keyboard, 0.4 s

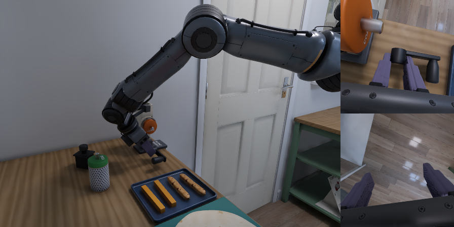R 580 98 832, -16 99 -5, 44 11 89, 94. L -74 374 749, 45 83 33, 54 4 -84, 27. Base. Camera 420, 0 30 95, 100 -1 0

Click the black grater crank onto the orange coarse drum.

L> d8 r17 s7 k3 q17 j8 x26
